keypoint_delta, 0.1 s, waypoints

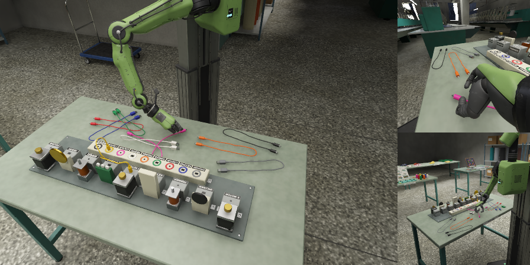R -105 756 910, 47 81 36, 62 0 -79, 13, tips 18 27 106, 17 67 108, 7 43 74, -10 40 66. Base. Camera 796, -1 66 75, 100 1 0

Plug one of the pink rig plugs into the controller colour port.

R510517516511507474500505477t500501500i500500500m500500500r500500499 B500500500
